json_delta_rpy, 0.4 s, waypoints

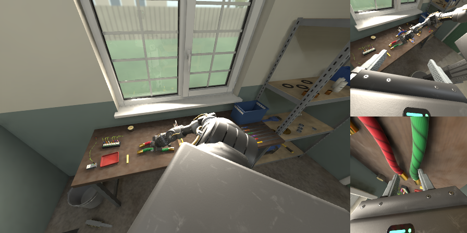R 512 -474 59, 61 -3 -79, -56 69 -46, 50. L 552 42 543, -23 -84 -49, -97 23 5, 110. Camera 91 -75 834, 36 -67 -64, -88 -48 0

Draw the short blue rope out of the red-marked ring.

{"right": {"position": {"x": -51.1, "y": -128.7, "z": 15.1}, "rotation": {"roll": -25.4, "pitch": 3.5, "yaw": -1.1}}, "left": {"position": {"x": 0.0, "y": -0.2, "z": 0.1}}}
